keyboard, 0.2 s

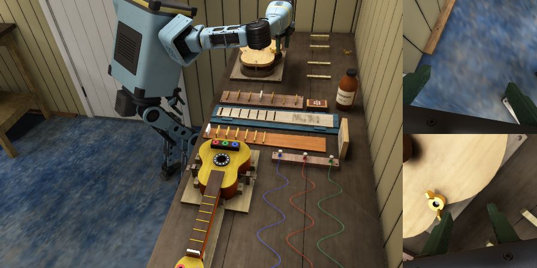R 326 827 1535, 0 100 0, 80 0 60, 51. L -291 1464 1938, 52 85 -5, -12 1 -99, 110. Base. Camera 1825, -7 66 74, 99 10 0

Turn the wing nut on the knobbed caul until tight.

R> a10 s6 q5
